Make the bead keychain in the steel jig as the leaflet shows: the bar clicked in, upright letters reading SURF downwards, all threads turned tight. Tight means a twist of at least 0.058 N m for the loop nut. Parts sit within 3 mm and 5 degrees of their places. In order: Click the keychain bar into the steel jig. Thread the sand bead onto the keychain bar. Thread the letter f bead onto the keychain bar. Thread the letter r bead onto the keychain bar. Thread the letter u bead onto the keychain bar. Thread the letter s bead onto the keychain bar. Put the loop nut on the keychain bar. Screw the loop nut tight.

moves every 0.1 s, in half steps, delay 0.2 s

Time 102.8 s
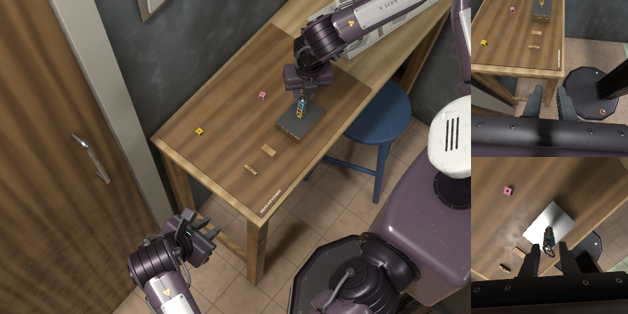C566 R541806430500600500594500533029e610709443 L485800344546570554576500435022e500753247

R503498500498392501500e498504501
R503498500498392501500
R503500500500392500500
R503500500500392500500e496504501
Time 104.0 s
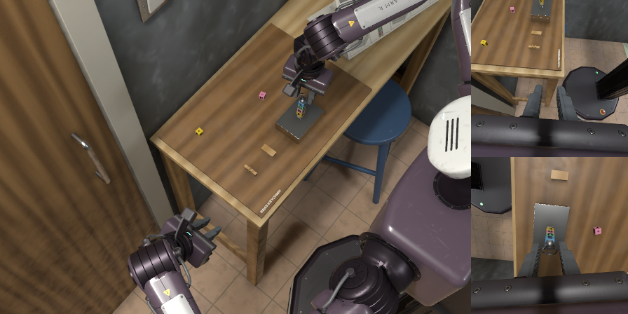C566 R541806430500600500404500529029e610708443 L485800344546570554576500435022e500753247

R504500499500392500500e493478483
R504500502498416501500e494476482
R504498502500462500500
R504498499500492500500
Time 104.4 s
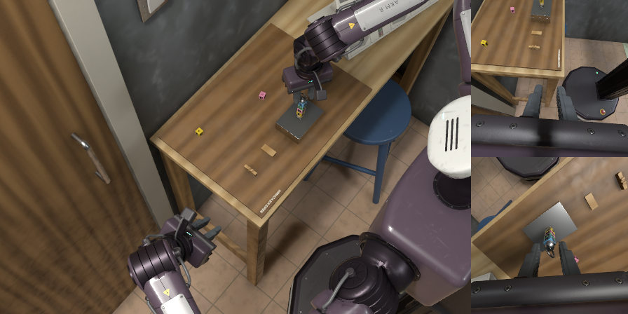C566 R541806430500600500411500455029e610703440 L485800344546570554576500435022e500753246

hold
R503500500500500500471
hold
hold
hold
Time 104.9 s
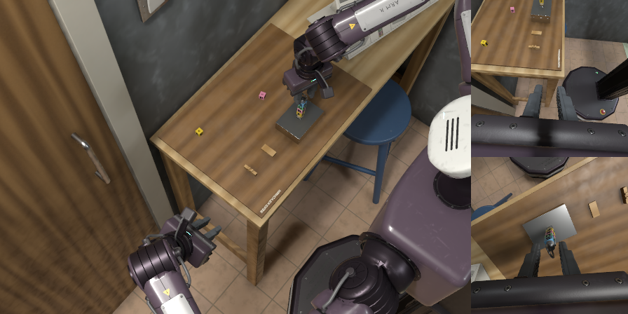C566 R541806430500600500412500452029e609703439 L485800344546570554576500435022e500753247

hold
hold
hold
hold
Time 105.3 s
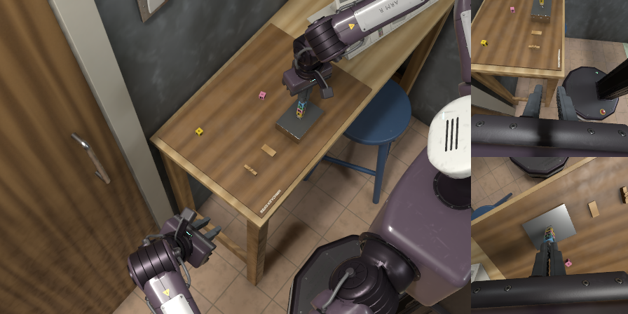C566 R541806430500600500412500452002e609703439 L485800344546570554576500435022e500753246

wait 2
R503500500500546500508
R503500500500594500500
R503500500500608500500
R504500499500608500500e501538524
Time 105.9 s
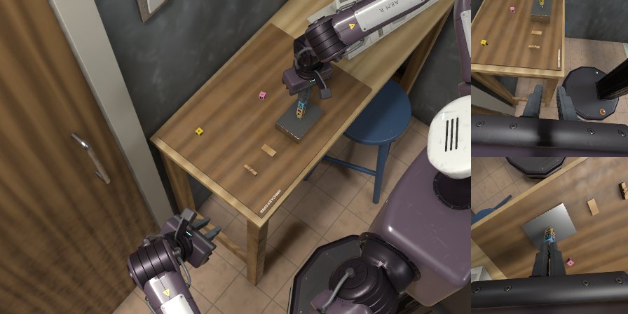C566 R541806430500600500403500475002e610705441 L485800344546570554576500435022e500753247

R504500499500608500500
R503500500500608500500
R503500500500608500500e495512506
R503500500500606500500
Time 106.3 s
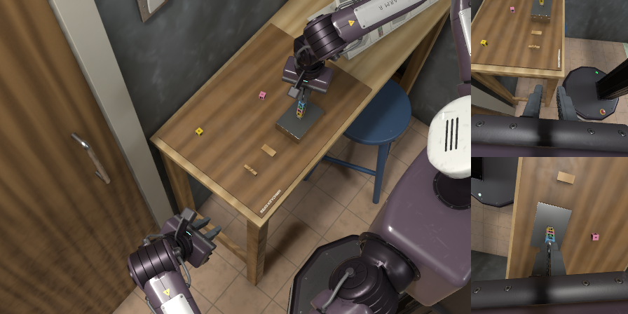C566 R541806430500600500417500555003e611712445 L485800344546570554576500435022e500753247

R503500500500606500500
R503500500500608500500e498516507
R503500500500608500500
R503500500500608500500e495508504
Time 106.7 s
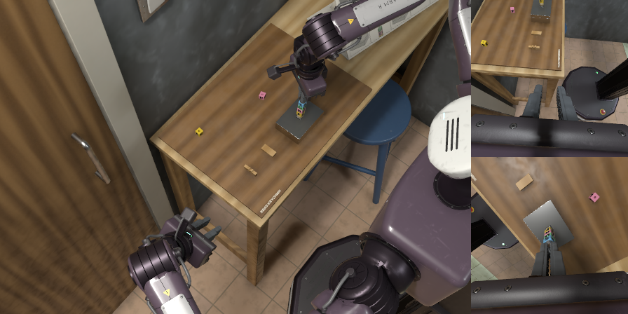C566 R541806430500600500484500599003e611715447 L485800344546570554576500435022e500753247

R503500500500608500500e495494496
R503500500502608499500e495492496
R504500502502608499500
R504500502500608500500e496498498
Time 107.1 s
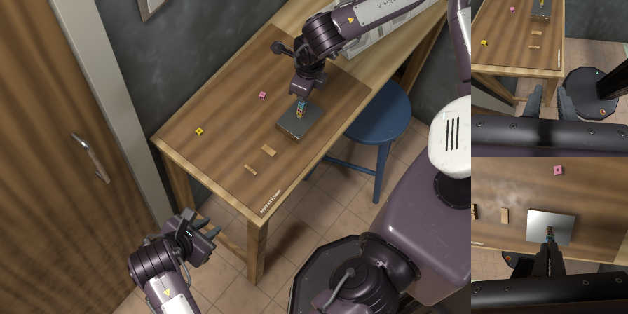C566 R541806430500600500563500578003e611715447 L486800344546570554576500435022e500753247

R504498502500608500500
R504498502500608500500e493502498
R504498502500608500500e495492494
R504498502502608499500
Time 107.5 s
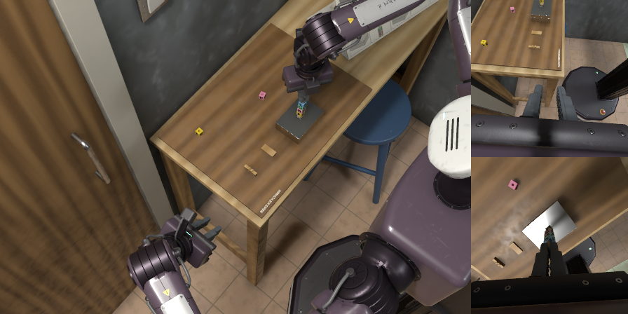C566 R541806430500600500600500505003e611716448 L485800344546570554576500435022e500753247

R504498502502608499500e494506502
R504498502500608500500e495494496
R506498501500608500500
R506498501500608500500e495500496
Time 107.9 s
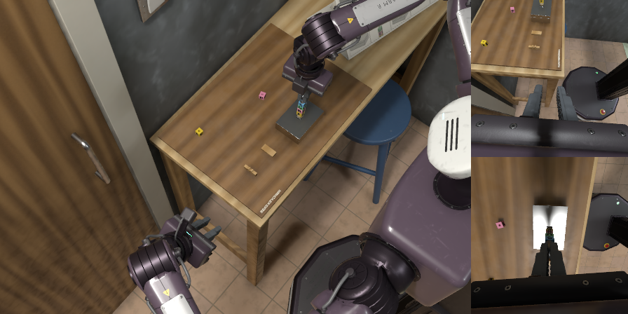C566 R541806430500600500571500430003e611715447 L485800344546570554576500435022e500753247

R504498502500608500500e494494495
R504498499502608499500
R506498501500608500500e492512503
R506498501500600500500e496504501
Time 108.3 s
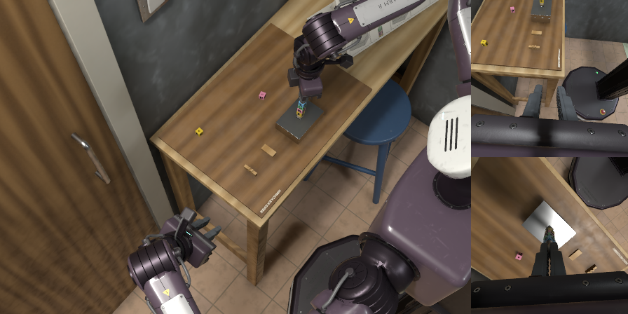C566 R541806430500600500495500400003e611716448 L485800344546570554576500435022e500753246

R504498499500562500500
R504498499500520500500
hold
hold
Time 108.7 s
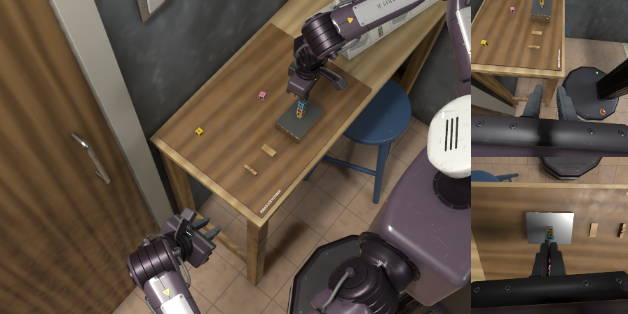C566 R541806430500600500441500419003e611717448 L485800344546570554576500435022e500753246

R506498501500500500526
hold
hold
R503498500
hold
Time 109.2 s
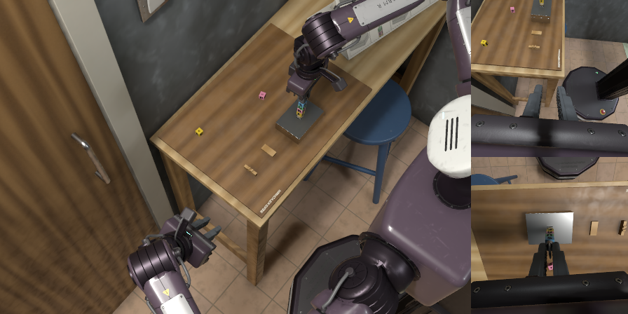C566 R541806430500600500440500420023e611717448 L485800344546570554576500435022e500753246

hold
R502500499500474500500
R503500500500430500500e496486491
R504498499500402500500
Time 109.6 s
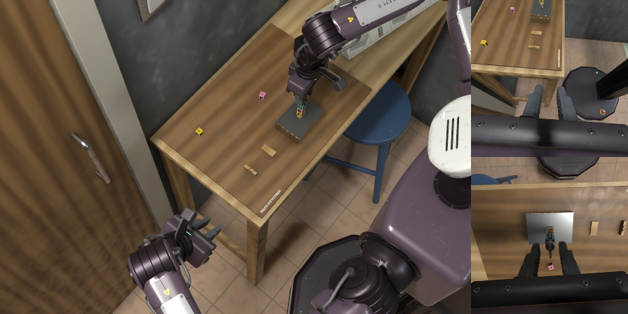C566 R541806430500600500447500415029e611717448 L485800344546570554576500435022e500753246

R504498499500394500500
R503498500500392500500e495480489
R503498500500392500500
R502498499498392501500e495480486
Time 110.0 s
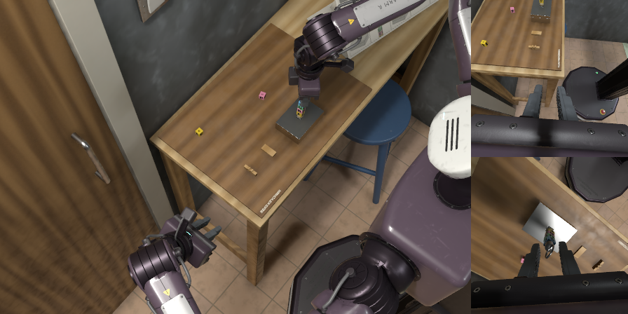C566 R541806430500600500524500403029e610712446 L486800344546570554576500435022e500753246

R503500500498392501500
R503498500500392500500e495494494
R503498500500392500500
R503500500500392500500e494500499
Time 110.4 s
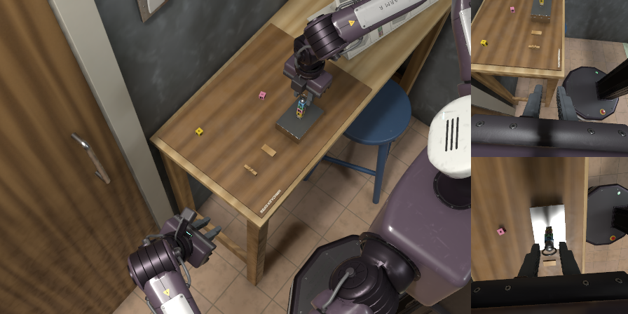C566 R541806430500600500588500452029e610709444 L485800344546570554576500435022e500753246

R503500500501392502500e495506504
R503500500500392503500
R503498500498392501500e497502500
R503498500500392500500
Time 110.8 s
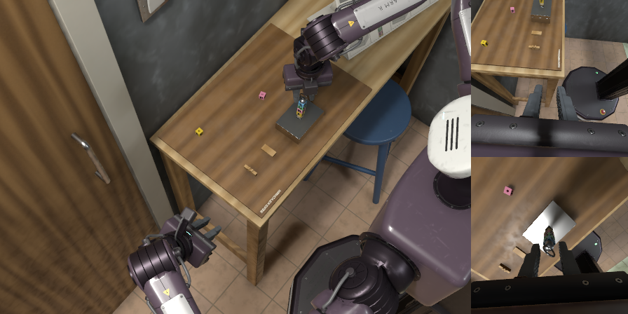C566 R541806430500600500594500533029e610709444 L485800344546570554576500435022e500753247

R503498500500394500500e493498498
R502498499500392500500e496504501
R503500500500392500500
R503500500500392500500e497504502
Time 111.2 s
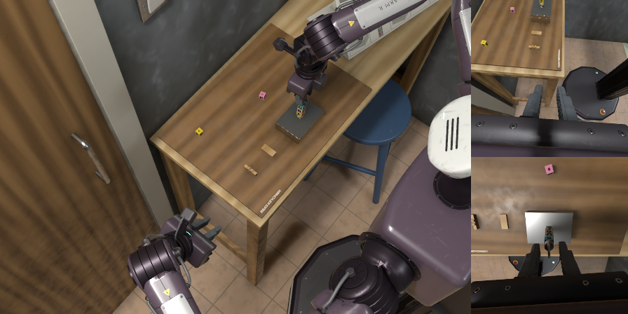C566 R541806430500600500539500592029e610709443 L485800344546570554576500435022e500753246

R503498500498392501500
R503500500498392501500e498502501
R503498500500392500500
R503498500500392500500e497500500
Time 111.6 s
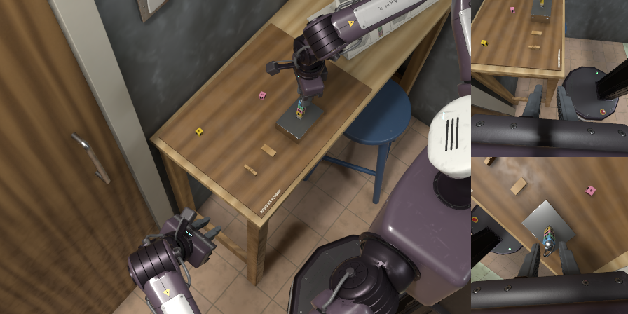C566 R541806430500600500457500591029e610709443 L485800344546570554576500435022e500753247

R503498500498392501500e498508504
R504500499500392500500
R503500500500392500500
R503498500500392500500
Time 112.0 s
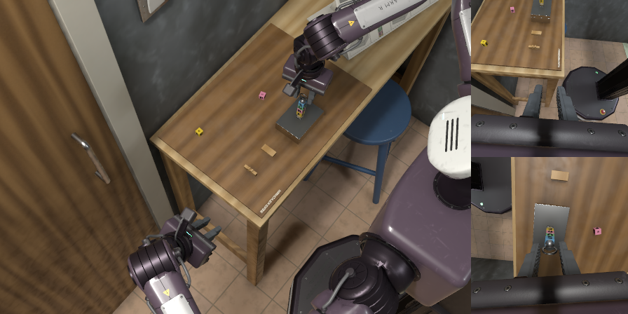C566 R541806430500600500404500529029e610708443 L485800344546570554576500435022e500753247

R503498498498392501500
R504500499500418500500e493476480
R504500502500462500500
hold
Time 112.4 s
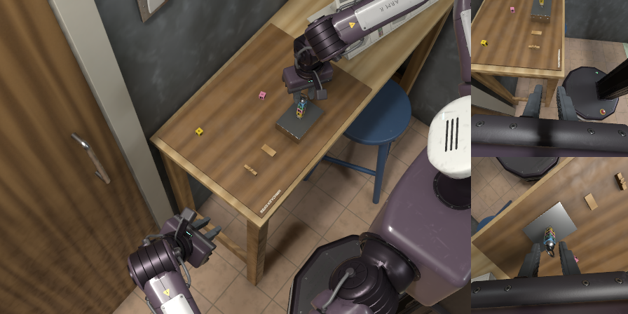C566 R541806430500600500410500455029e610703439 L485800344546570554576500435022e500753247

hold
R503498500500500500471
hold
hold
hold
